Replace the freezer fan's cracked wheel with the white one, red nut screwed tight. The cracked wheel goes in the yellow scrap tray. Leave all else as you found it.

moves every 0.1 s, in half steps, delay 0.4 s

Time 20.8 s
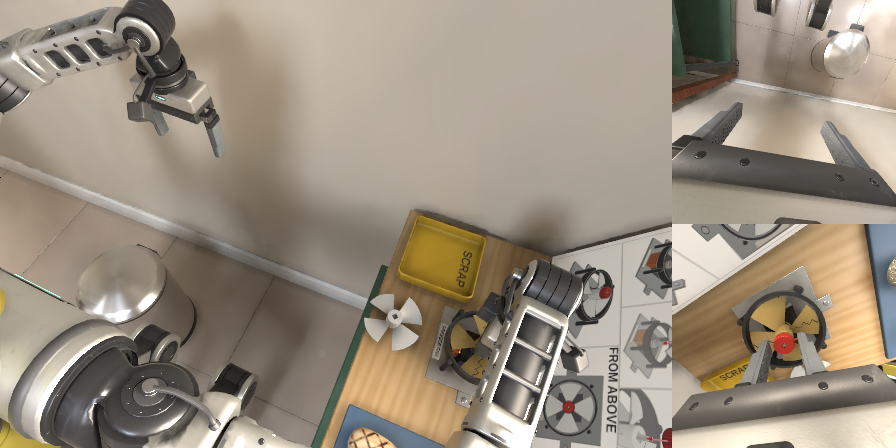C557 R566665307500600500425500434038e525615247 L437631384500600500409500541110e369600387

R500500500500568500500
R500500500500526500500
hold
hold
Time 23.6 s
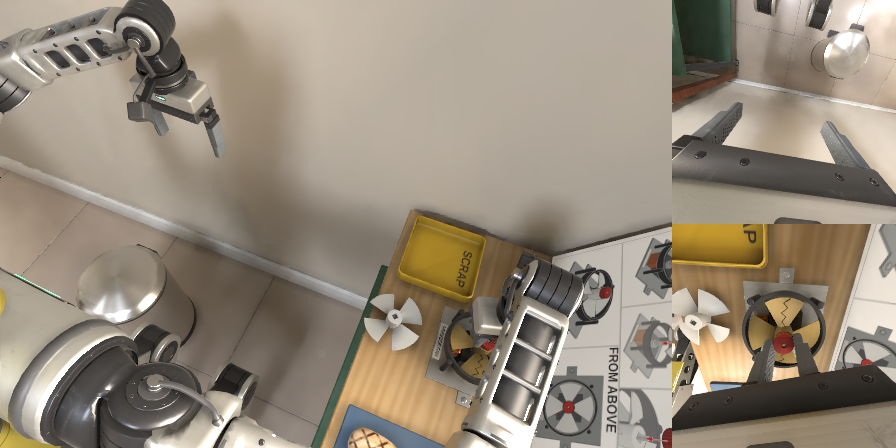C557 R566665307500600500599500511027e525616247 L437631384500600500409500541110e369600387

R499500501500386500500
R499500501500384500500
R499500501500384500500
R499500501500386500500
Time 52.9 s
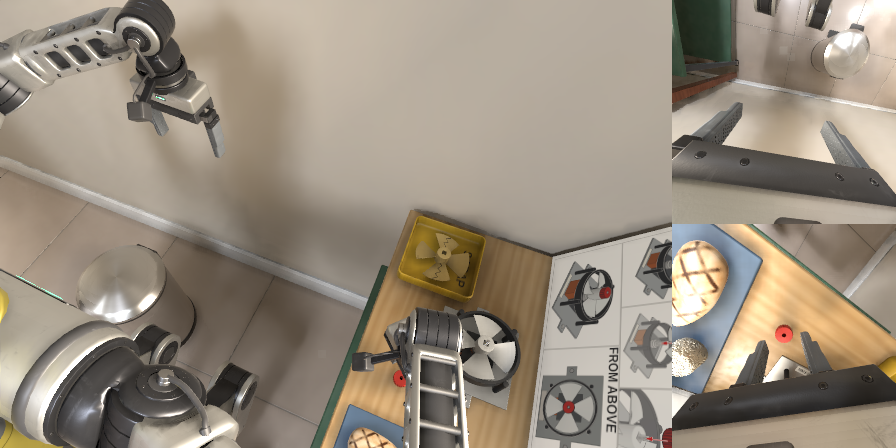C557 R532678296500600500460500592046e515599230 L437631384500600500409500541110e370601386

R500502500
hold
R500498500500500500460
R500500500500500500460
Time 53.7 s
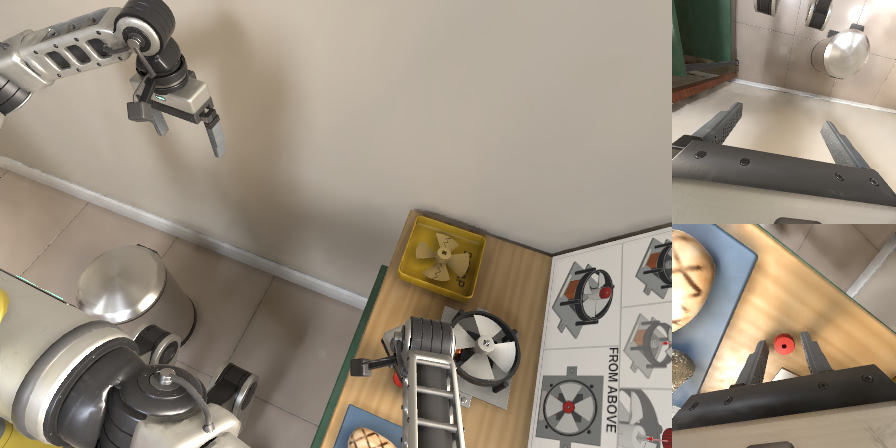C557 R532684296500600500460500592027e516600231 L437631384500600500409500541110e370601386

R500486500500498500500
R500466500500496500500e492498488
R500438500500490500500
R501418501500486500500
R514410505500484500500
R532418510500482500500
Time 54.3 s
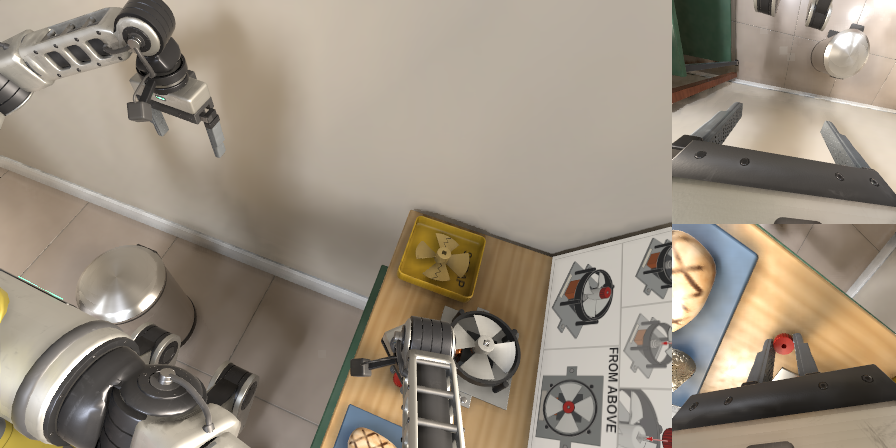C557 R532682296500600500460500591027e515600230 L437631384500600500409500541110e370601386

R559444518499480501500
R581470527499480501500
R594490530500482500500
R598498532500484497500
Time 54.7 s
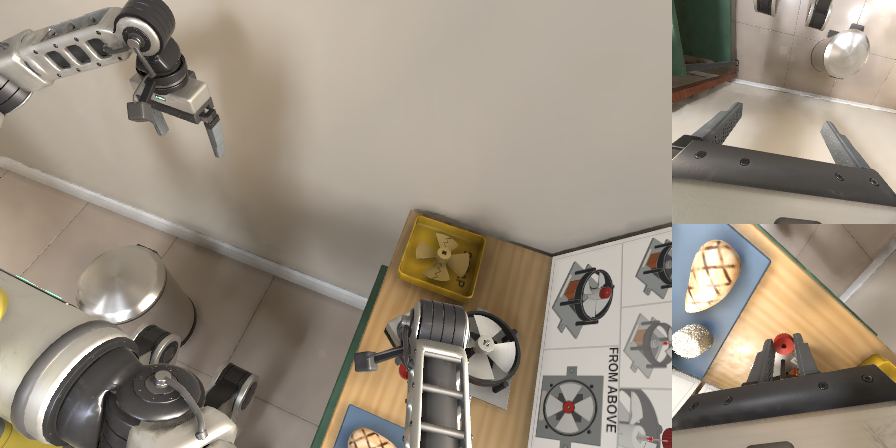C557 R535663297500600501449500586027e513598228 L437631384500600500409500541110e370601386

R594502530500486497500
R582504528499488499500
R555510517499490499500
R529518510
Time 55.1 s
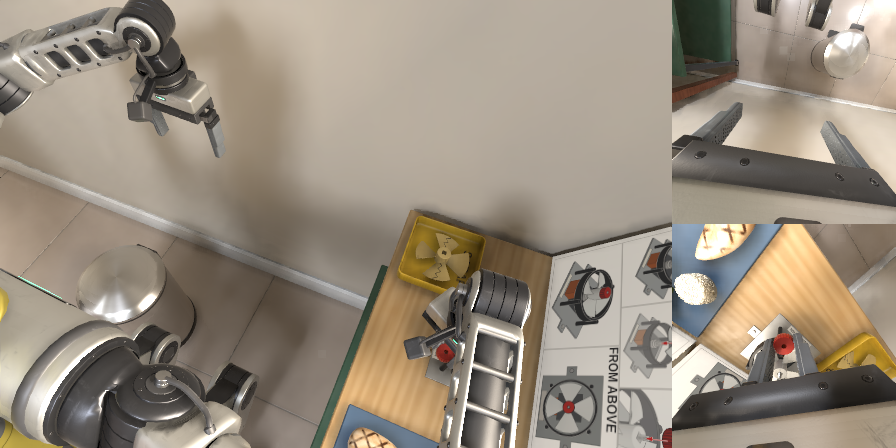C557 R551659302499600501439499579027e521608238 L437631384500600500409500541110e370601386

R513514504
hold
hold
hold
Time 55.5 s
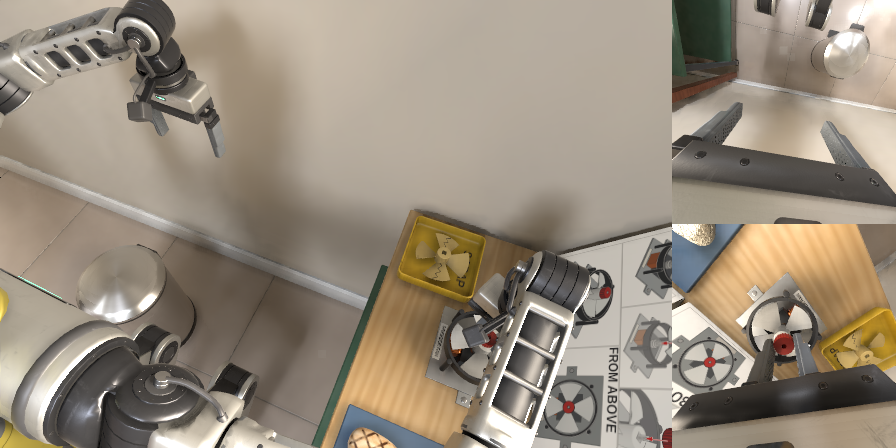C557 R565660306499600500432500574027e525618248 L437631384500600500409500541110e369601386

R500504500500494500500
R500508500500490500500
R500512500500492500500
R500514500
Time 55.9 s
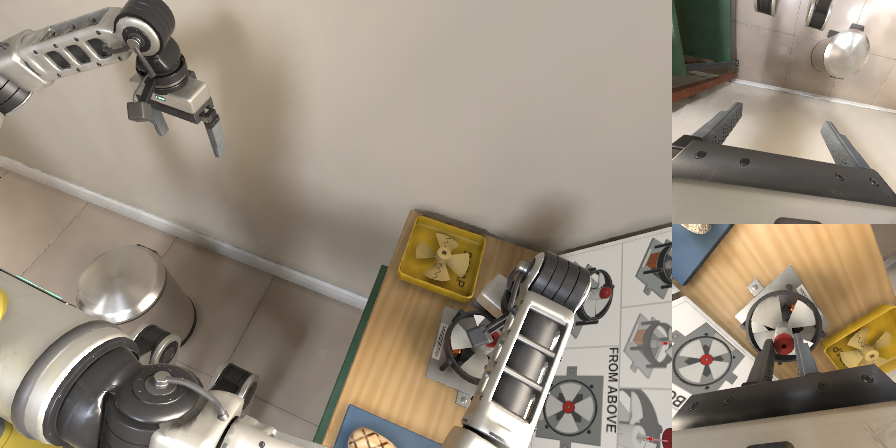C557 R566661307500600500432500574027e525618249 L437631384500600500409500541110e370601386

R500514500
R500512500501508499500
R500508500501546499500
R501504501500588500500
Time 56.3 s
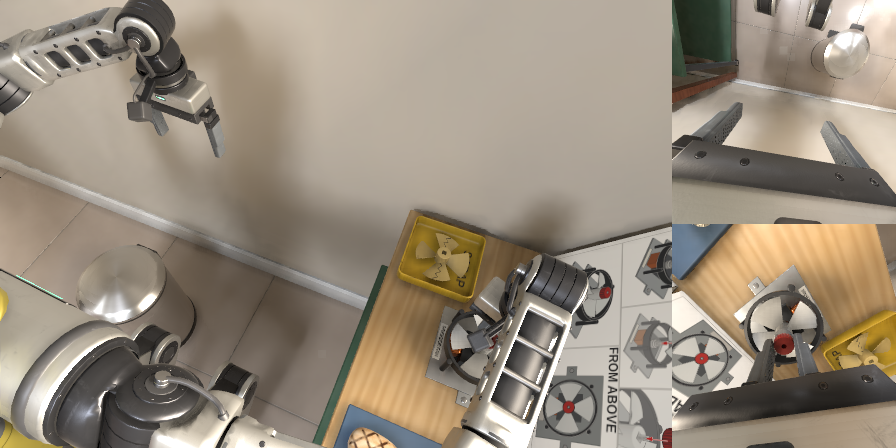C557 R566664307500600500428500570027e525618248 L437631384500600500409500541110e370601386

R501504501500610500500
R501504501500614500500
R501504501500614500500
R501504501500616500500
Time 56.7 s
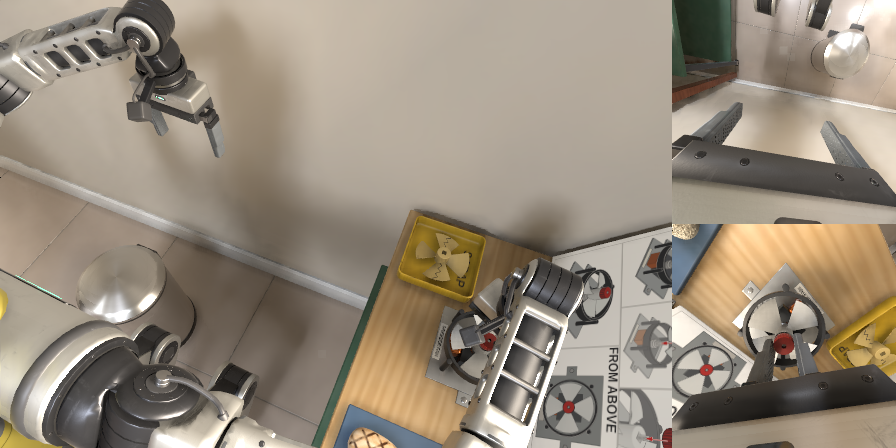C557 R566665307500600500464500593027e525618248 L437631384500600500409500541110e370601386

R501504501500616500500
R501504501500614500500
R503504500500614500500
R503504500500616500500
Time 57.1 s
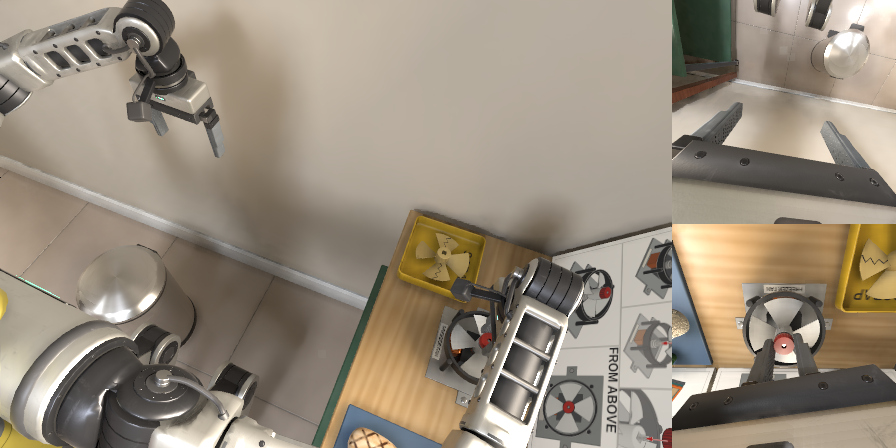C557 R566665307500600500535500594027e525618248 L437631384500600500409500541110e370601386

R503504500500616500500
R503504500500616500500
R503504500500616500500
R503504500500616500500
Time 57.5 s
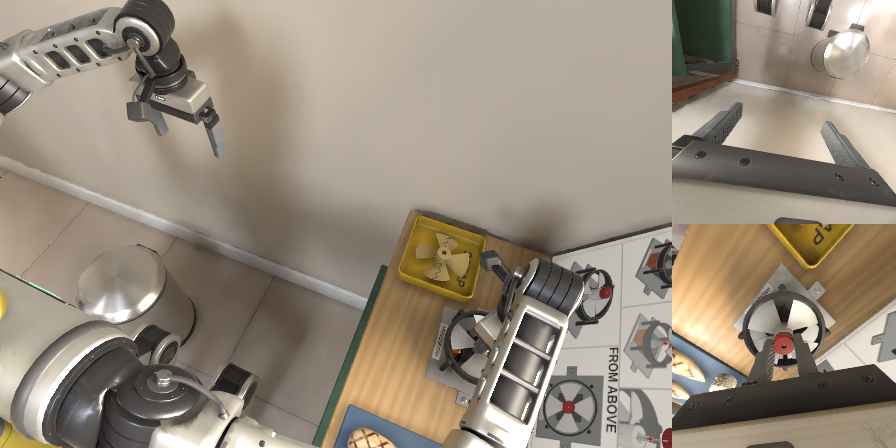C557 R566665307500600500593500537027e525618248 L437631384500600500409500541110e370601386

R501504499500614500500
R501504499500614500500
R501504499500616500500
R501504499500616500500
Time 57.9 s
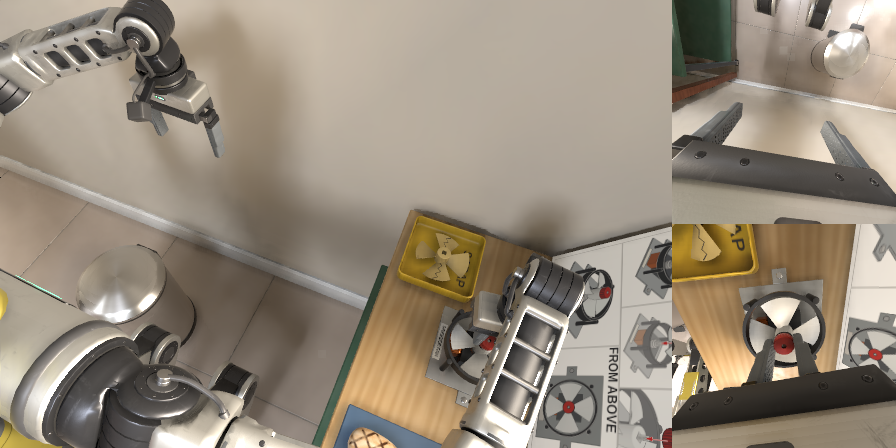C557 R566665307500600500590500456027e525618248 L437631384500600500409500541110e370601386

R501504499500616500500
R501504499500616500500
R500504500500616500500
R500504500500614500500
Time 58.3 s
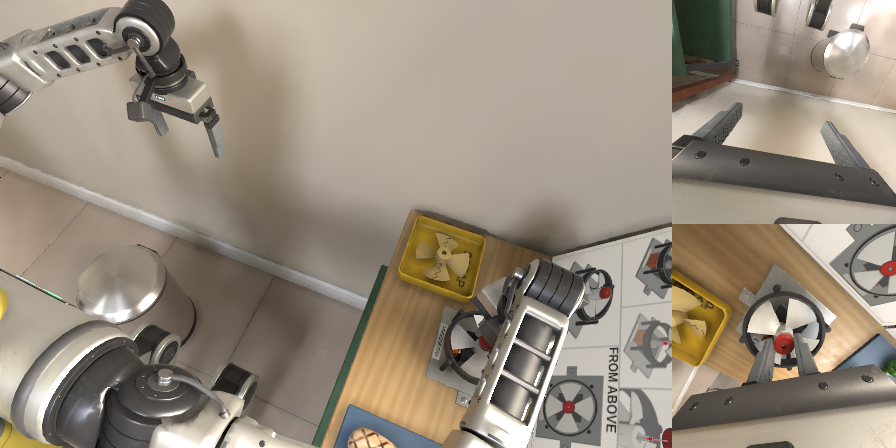C557 R566665307500600500528500404027e525618248 L437631384500600500409500541110e370601386

R500504500500614500500
R500504500500616500500
R500504500500616500500
R500504500500614500500
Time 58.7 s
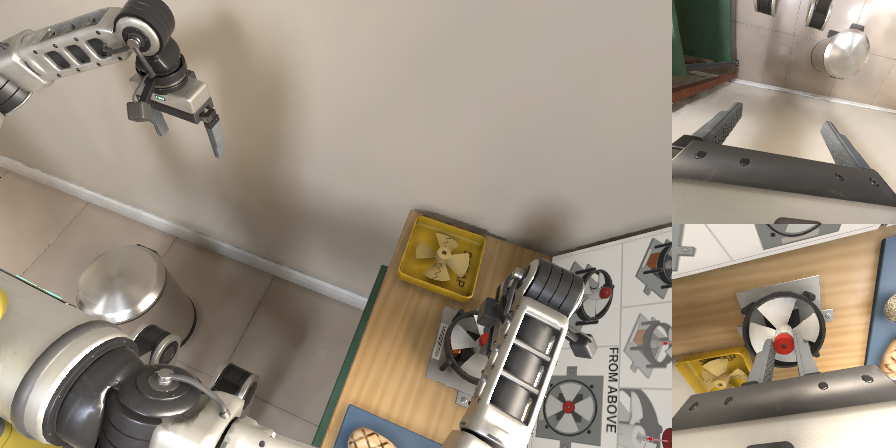C557 R566665307500600500447500415027e525618248 L437631384500600500409500541110e370601386

R500504500500614500500
R500504500500608500500
R500504500500570500500
hold
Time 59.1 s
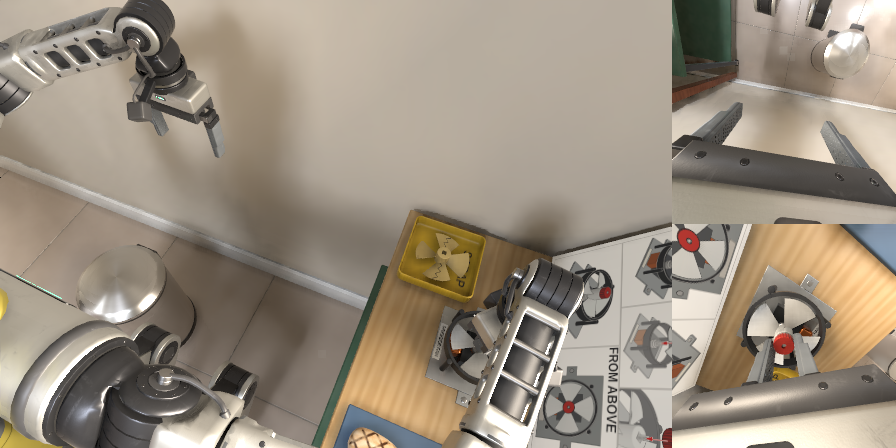C557 R566665307500600500402500482027e525618248 L437631384500600500409500541110e370601386

hold
hold
R501502501500502500510
R501500501500496500500
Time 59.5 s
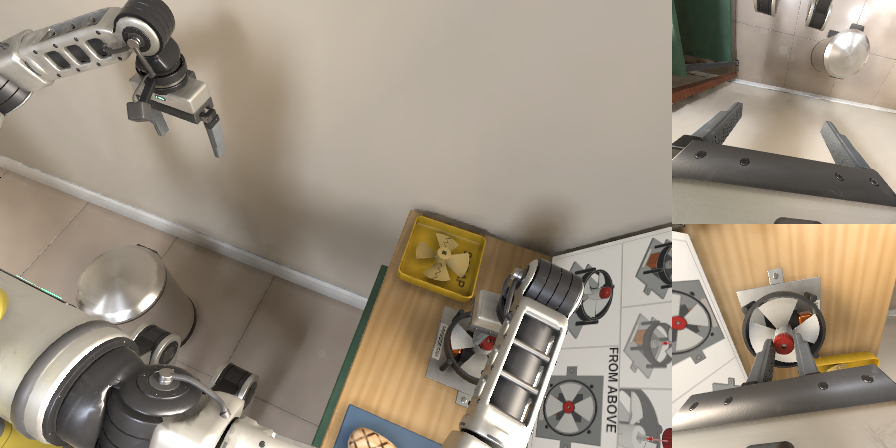C557 R566665307500600500405500533027e525618248 L437631384500600500409500541110e370601386

R501500501500456500500
R500498500500412500500
R500500500500390500500
R500500500500386500500
R500500500500386500500
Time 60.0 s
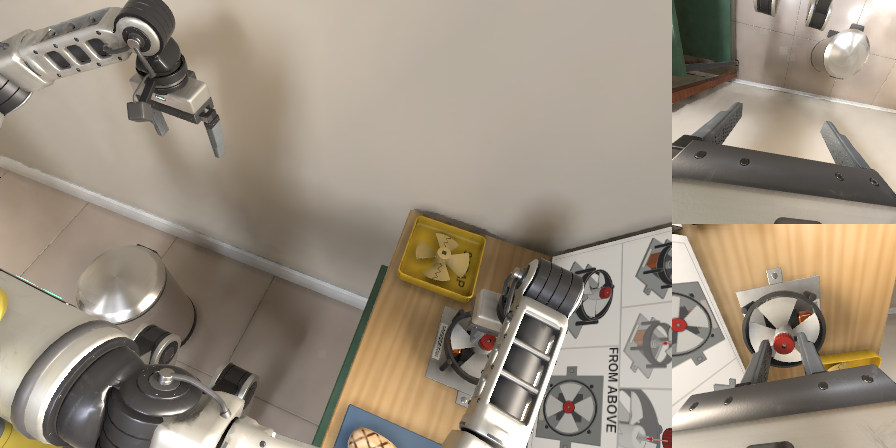C557 R566665307500600500404500529037e525619248 L437631384500600500409500541110e370601386

R500500500500386500500
R500500500500386500500
R500500500500386500500
R500500500500384500500
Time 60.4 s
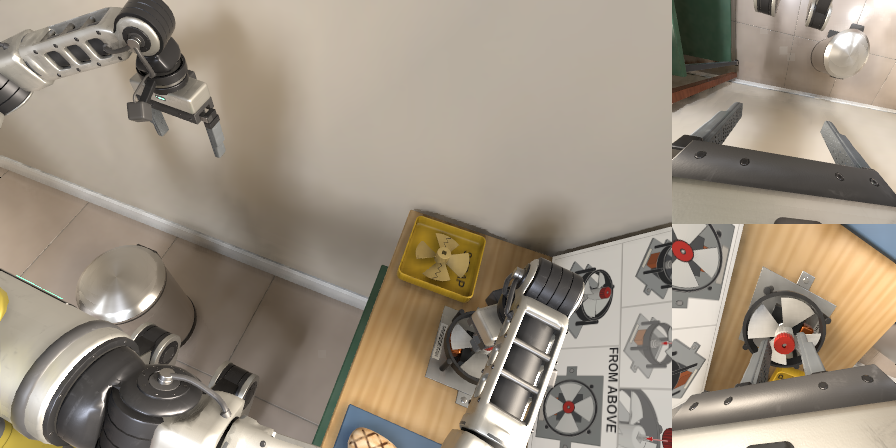C557 R566665307500600500412500452037e525619248 L437631384500600500409500541110e370601386

R500500500500384500500
R500500500500386500500
R500500500500386500500
R500500500500386500500
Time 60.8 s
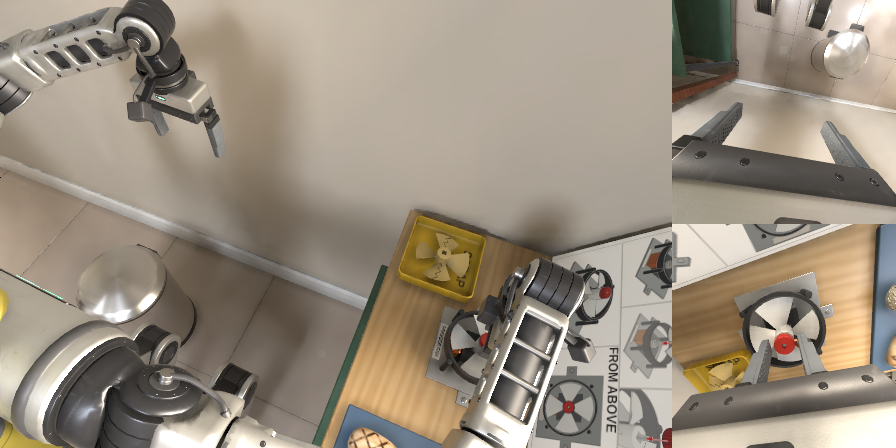C557 R566665307500600500488500401037e525619248 L437631384500600500409500541110e370601386

R500500500500386500500
R500500500500386500500
R500500500501386501500
R500500500501386501500e501492496
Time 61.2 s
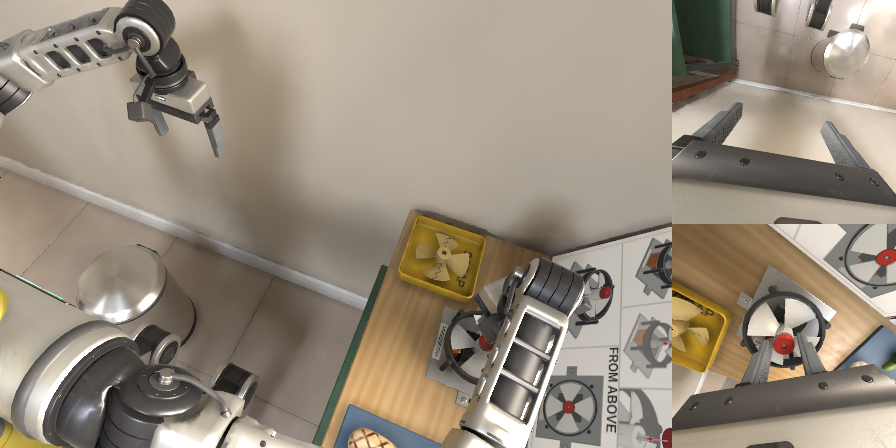C557 R566665307500600500557500418037e525619248 L437631384500600500409500541110e370601386

R500500500500386500500
R500500500500386500500
R500502500500386500500
R500500500500386500500
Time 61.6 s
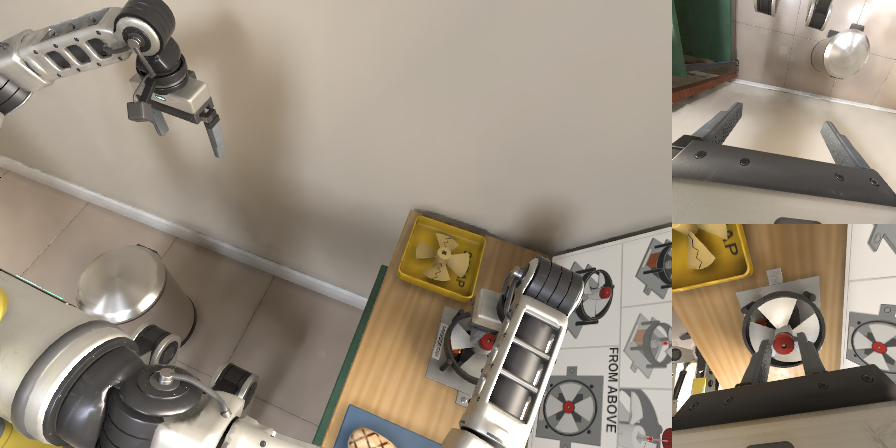C557 R566665307500600500599500487037e525618248 L437631384500600500409500541110e370601386

R500498500500386500500
R500500500500386500500
R500500500500386500500
R500500500500384500500
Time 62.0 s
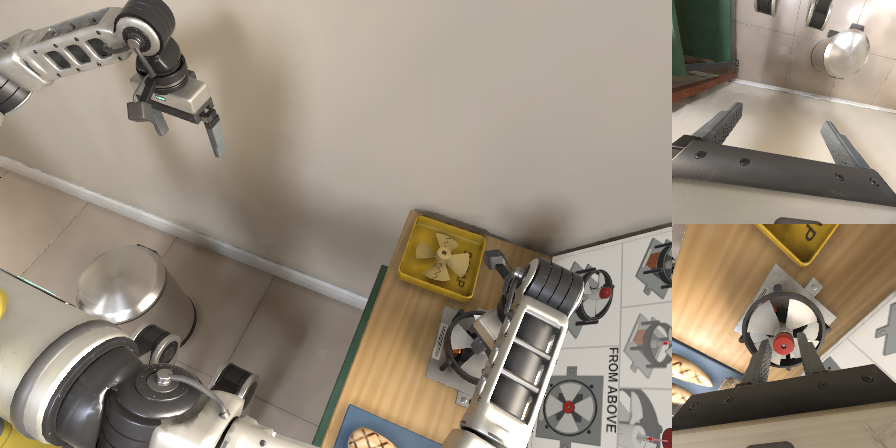C557 R566665307500600500576500565037e525618248 L437631384500600500409500541110e369601386

R500500500500384500500
R500500500500386500500
R500500500500394500500
R500500500500432500500
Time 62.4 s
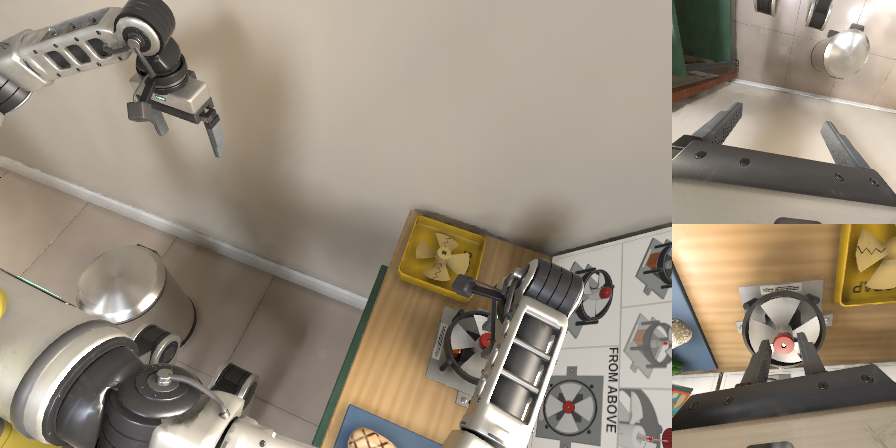C557 R566665307500600500502500600037e525618248 L437631384500600500409500541110e369601386

hold
hold
hold
R500500500500498500463
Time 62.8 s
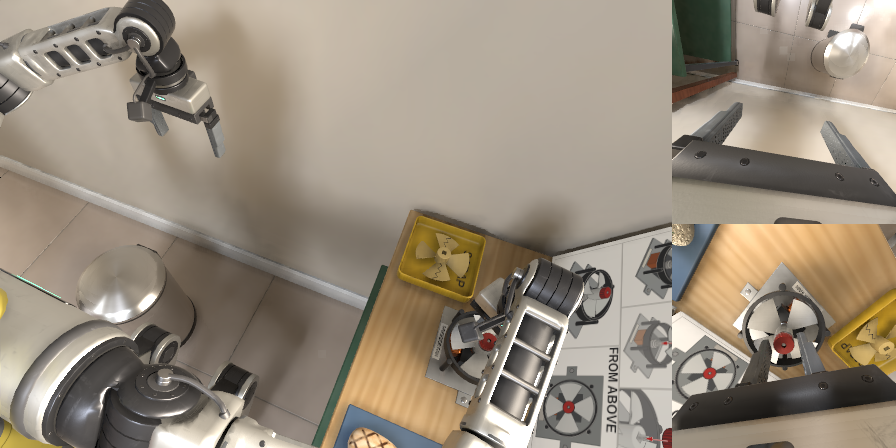C557 R566665307500600500431500572037e525618248 L437631384500600500409500541110e369601386

R500500500500506500500
R500500500500546500500
R500500500500588500500
R500500500500610500500
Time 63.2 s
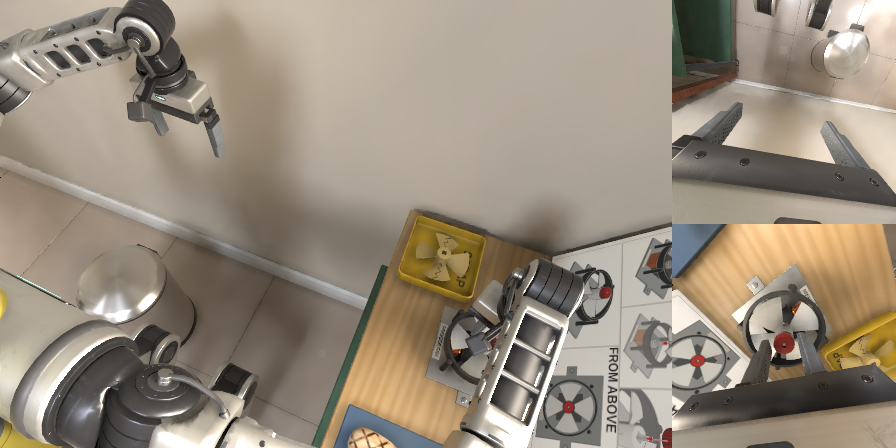C557 R566665307500600500428500569027e525618248 L437631384500600500409500541110e369601386

R500500500500614500500
R500500500500614500500
R500500500500614500500
R500500500500614500500
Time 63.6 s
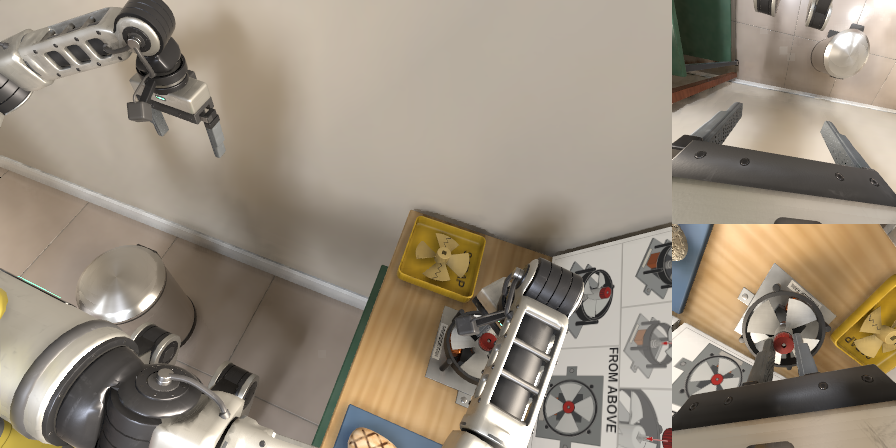C557 R566665307500600500472500596027e525618248 L437631384500600500409500541110e369601386

R500500500500614500500
R500500500500614500500
R500500500500616500500
R500500500500616500500
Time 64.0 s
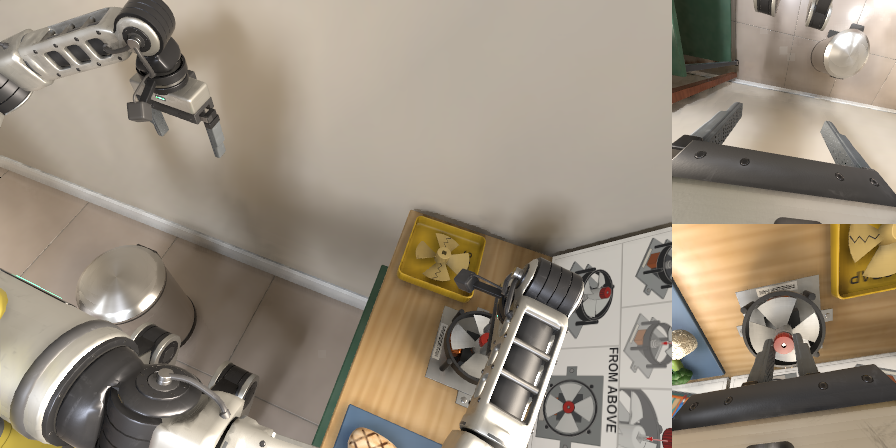C557 R566665307500600500553500585027e525618248 L437631384500600500409500541110e369601386

R500500500500614500500
R501500501500614500500
R501500501500614500500
R501500501501614499500
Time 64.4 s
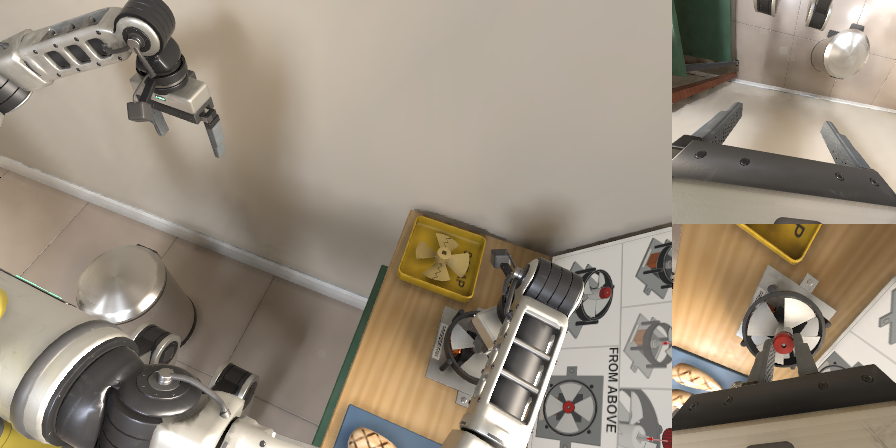C557 R566665307500600500599500517027e525618248 L437631384500600500409500541110e369601386

R501500501501614499500
R501500501500614500500
R501500501500616500500
R501500501500616500500
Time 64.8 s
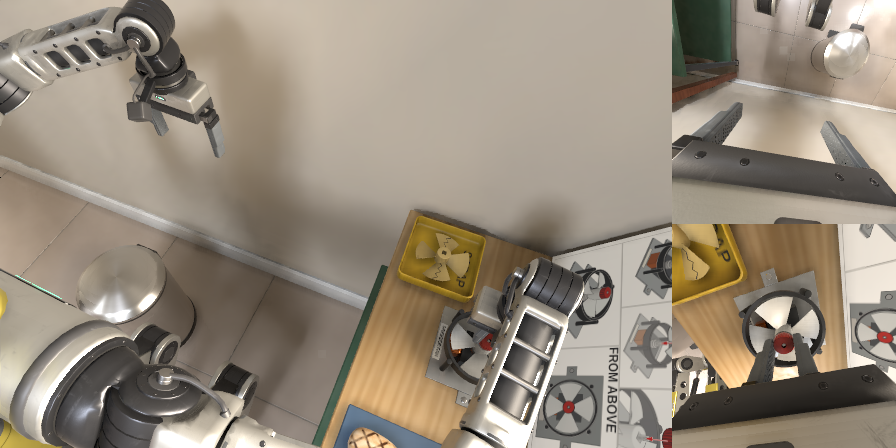C557 R566665307500600500579500439027e525618248 L437631384500600500409500541110e369601386

R501500501500614500500
R501500501499614499500
R503500500499614499500
R503500500500614500500
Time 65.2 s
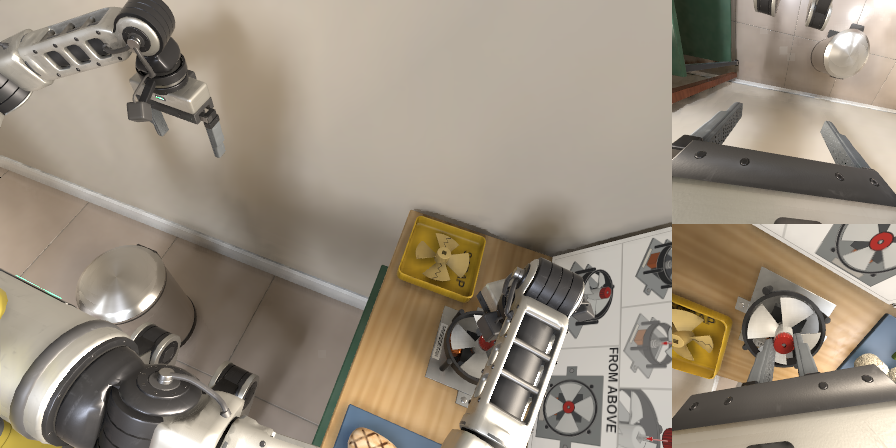C557 R566665307499600500507500400027e525619248 L437631384500600500409500541110e369601386

R501500499500616500500
R501500499500616500500
R500500500500614500500
R500500500499614499500
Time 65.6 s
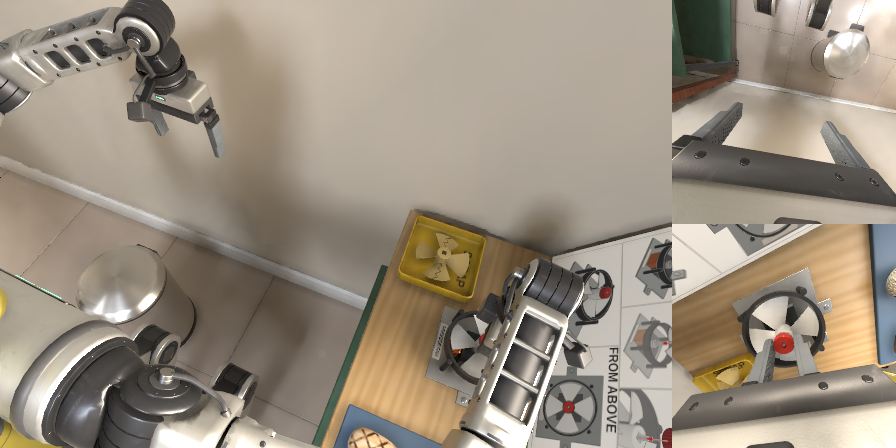C557 R566665307500600500431500428027e525619248 L437631384500600500409500541110e369601386

R500500500500606500511
R500500500500570500500
R500500500500520500500
R500500500500458500500
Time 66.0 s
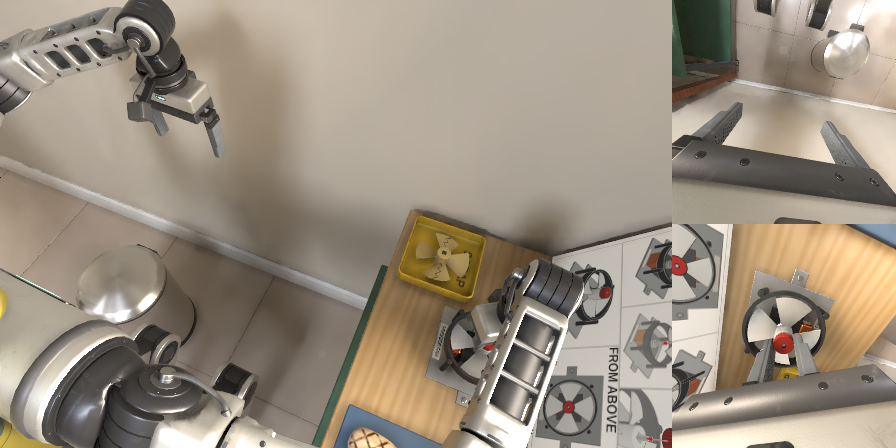C557 R566665307500600500400500503027e525619248 L437631384500600500409500541110e369601386

R500500500500412500500
R500500500500390500500
R500500500500386500500
R500500500500386500500
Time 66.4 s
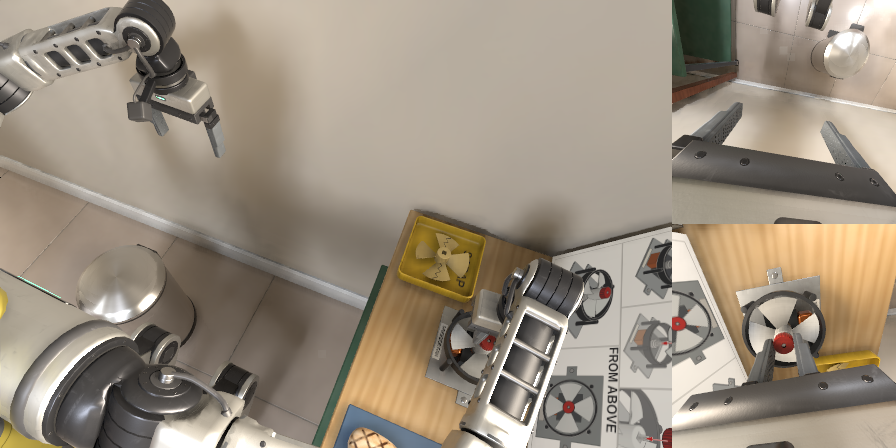C557 R566665307500600500402500521027e525619248 L437631384500600500409500541110e369601386

R500500500500386500500
R500500500500386500500
R500500500500386500500
R500500500500384500500
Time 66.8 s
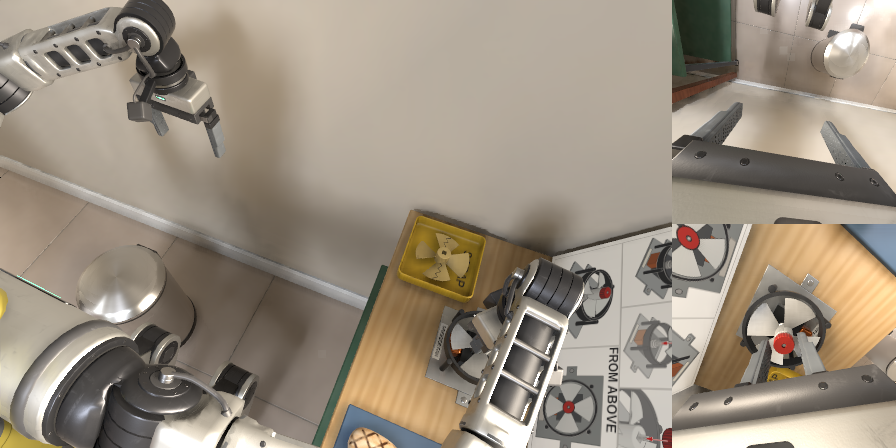C557 R566665307500600500418500443038e525619248 L437631384500600500409500541110e369601386

R500500500501384499500
R500500500501386499500
R501500499500386500500
R500500500500386500500
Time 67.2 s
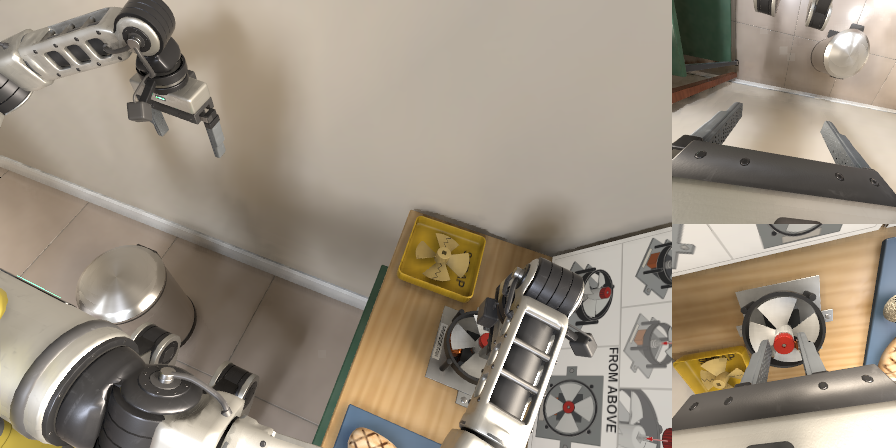C557 R566665307500600500488500401038e525619248 L437631384500600500409500541110e369601386

R500500500500386500500
R500500500500386500500
R500500500500386500500
R500500500500386500500
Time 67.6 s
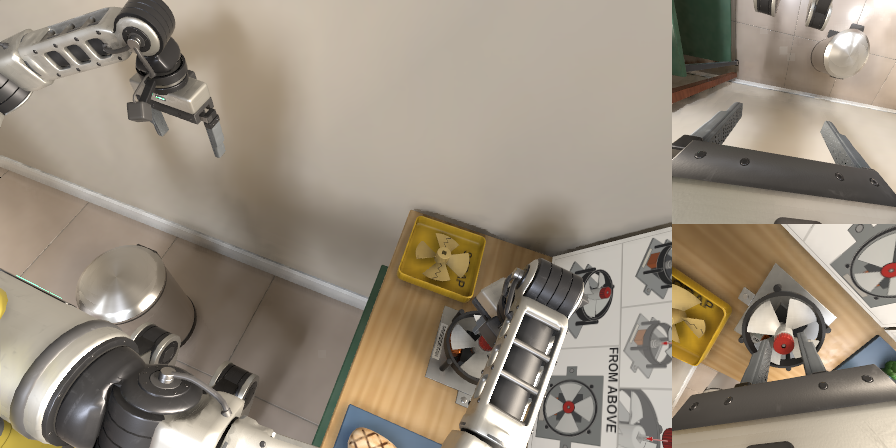C557 R566665307500600500565500424038e525619248 L437631384500600500409500541110e369601386

R500500500500386500500
R500500500500386500500
R500500500500386500500e501494499
R500500500500386500500
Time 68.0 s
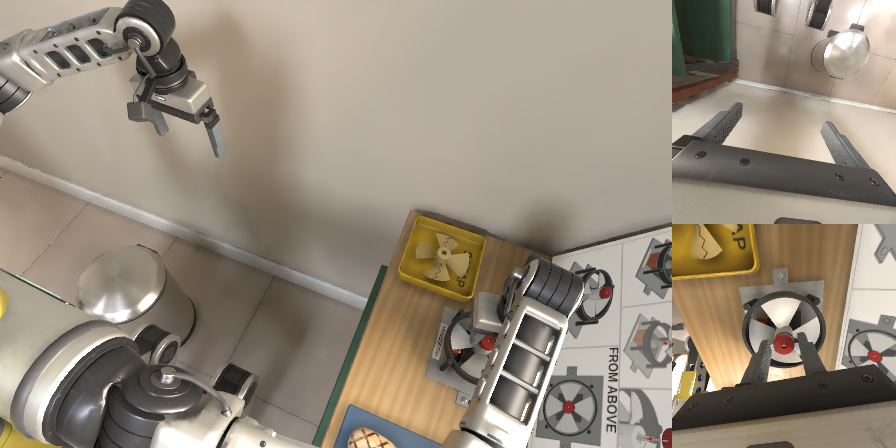C557 R566665307500600500600500498038e525619248 L437631384500600500409500541110e369601386

R500500500500386500500
R500502500500386500500
R500500500500386500500
R500500500500386500500
